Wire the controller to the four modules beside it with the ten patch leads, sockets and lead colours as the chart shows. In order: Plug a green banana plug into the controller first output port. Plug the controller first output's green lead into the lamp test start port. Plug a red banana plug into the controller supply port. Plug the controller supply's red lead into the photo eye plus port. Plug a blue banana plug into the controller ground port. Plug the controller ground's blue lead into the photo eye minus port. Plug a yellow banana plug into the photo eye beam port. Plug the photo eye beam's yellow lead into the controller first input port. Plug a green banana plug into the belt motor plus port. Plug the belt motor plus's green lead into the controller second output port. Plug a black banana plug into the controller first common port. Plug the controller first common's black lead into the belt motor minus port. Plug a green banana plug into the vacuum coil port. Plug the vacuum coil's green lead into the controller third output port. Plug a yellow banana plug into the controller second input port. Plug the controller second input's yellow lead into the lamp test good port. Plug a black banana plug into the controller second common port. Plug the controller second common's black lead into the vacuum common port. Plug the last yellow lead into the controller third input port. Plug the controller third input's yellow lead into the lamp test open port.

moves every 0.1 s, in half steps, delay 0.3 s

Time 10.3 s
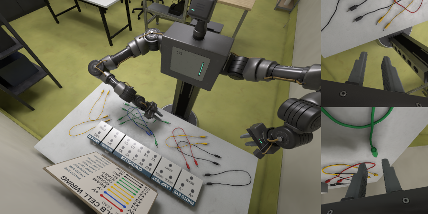C558 R506724366568571481527500596026e410657414 L598657303490596526451472582026e653582325

R530516494500502500500
R539528491499504502500
R539534491
R532536492499502502500
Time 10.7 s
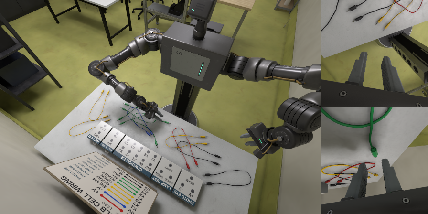C558 R509725366568571481528500596026e412659412 L598657303490596526450472582026e653582325

R525532494
R515524495
R507516498
R504508499
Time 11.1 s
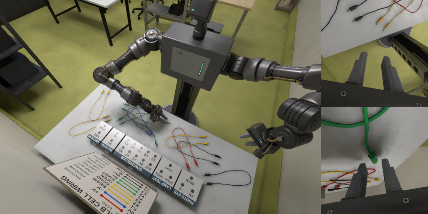C558 R516732364567572479529500596026e417666407 L598657303490596526450472582026e653582325

hold
hold
R500500500500500500474
hold
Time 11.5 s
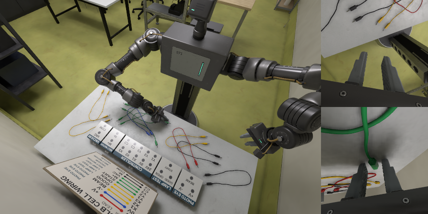C558 R518735363567572479529501596026e418668407 L598657303490596526450472582026e653582325

hold
hold
hold
hold
hold
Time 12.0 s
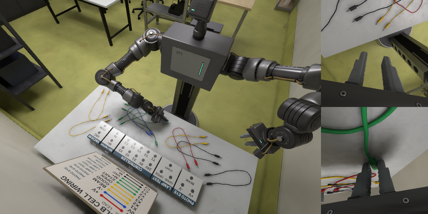C558 R518735363567571479529501596013e418668407 L598657303490596526450472582026e653582325

hold
R496466501
R490428499
R479396493500502500500e473422493
R469382491e468408499
R462374487499502497500e467398510
R459370485499504497500
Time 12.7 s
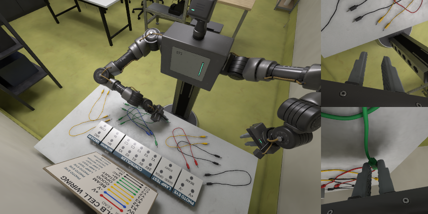C558 R516725363567571479530501596013e415659406 L598657303490596526450472582026e653582325

R457370485499504497500
R457368483499506497500
R462366480499506497500
R467364480499506497500e487412531
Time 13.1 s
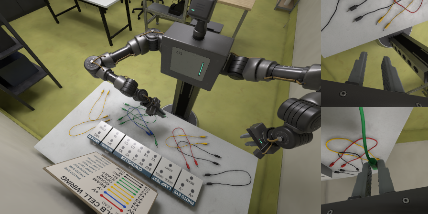C558 R508699360567571476532501595013e408638410 L598657303490596527450472582026e653582325

R472364477497506497500e494414530
R476366477497506497500e499418527
R483364477498506495500e505424523
R486364478498508495500
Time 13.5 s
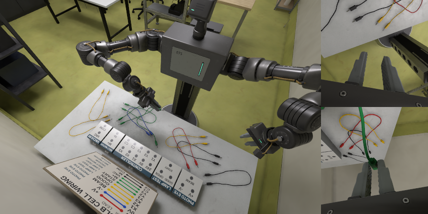C558 R500672357567569472537502593013e405620416 L598657303490596526450472582026e653582325

R491362478498508495500
R495364479497508497500
R497362480497508497500
R498362480496510494500e525432509
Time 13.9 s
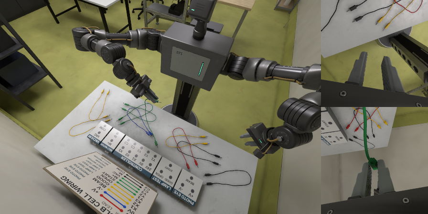C558 R497644352567567468542502591013e407606421 L598657303490596526450472582026e653582325

R502362482496512494500e526432509
R502362484494514494500e528434510
R506362489493516491500e530438511
R515366493492520487500e530442511
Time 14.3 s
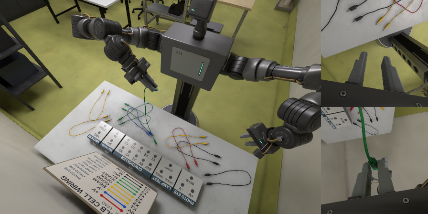C558 R496615348567564462547503588013e412592422 L598657303490596526450472582026e653582325

R547388498491526484500
R582420501490528481500
R613468504489524483500
R628506505490518486500
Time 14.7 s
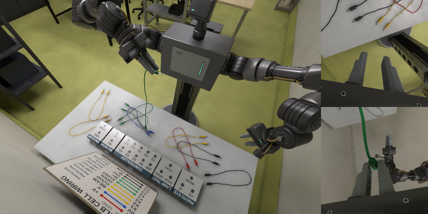C558 R498588346566557451558503581013e418580424 L598657303491596526450472582026e653582325

R631532506493514489500
R618546508497512490500
R554562515501510492500e524494474
R483574519507512487500e473528505
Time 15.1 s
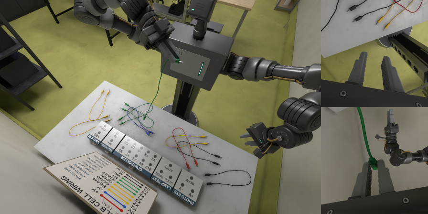C558 R521583346562546437571501571013e428573415 L598657303490596526450472582026e653582325

R417574518520520479500e432554531
R385570514534528470500e419566548
R384572510540534463500e424568554
R396580506544538460500e435570551
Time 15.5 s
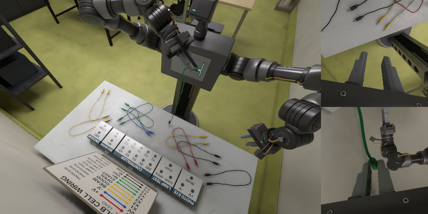C558 R529596349560543432577494564013e426576414 L599657303490596527451472582026e653582325

R413586501546542461500e447564543
R418592497547544457500e455564537
R425596490546548455500e465560526
R431598486546550453500e471560515
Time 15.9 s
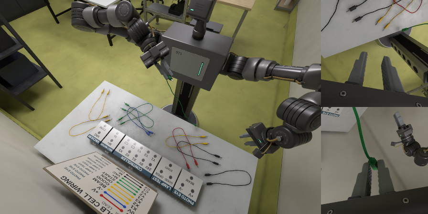C558 R506611351555547431583457536013e412590424 L598657303490596526451472582026e653582325

R443598480544552452500e480554502
R457596472544554452500e487546489
R468596463543556450500e497544473
R479594459541558449500e501544460
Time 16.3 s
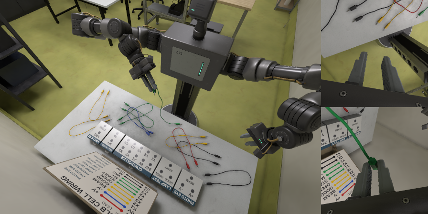C558 R491631349547553430567427490013e405603428 L598657303490596526450472582026e653582325

R487594453539562448500e511538445
R492592451539562448500
R502590446536564447500
R509588444533564448500
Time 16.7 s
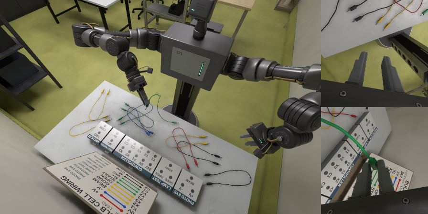C558 R485650341539559429525419447013e405612420 L598657303490596526450472582026e653582325

R515586440531564449500
R518586438531564449500
R522586438529566449500e547546426
R523586436524566449500e550550431
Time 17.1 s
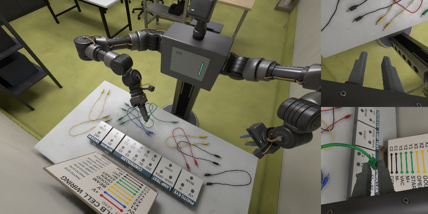C558 R486669330530564429468437429013e411622406 L598657303490596526450472582026e653582325

R525588437521566452500e551564433
R525590437521564452500e555572441
R523592440517556459500e555576452
R521592446512546466500e551580465
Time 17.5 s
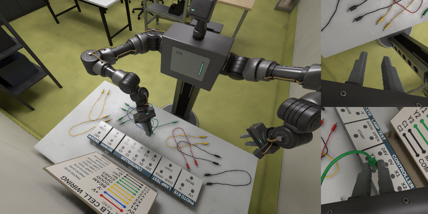C558 R490687317521568430421470447013e420633391 L598657303490596526450472582026e653582325

R517584457507528481500e538566477
R512572472
R505542485498502499500
hold
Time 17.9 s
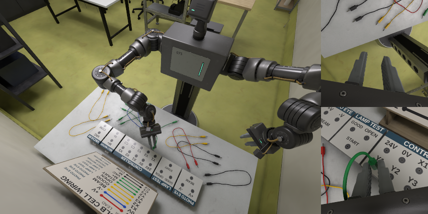C558 R494707305514571431402499479013e430648383 L598657303490596526450472582026e653582325

hold
hold
hold
hold
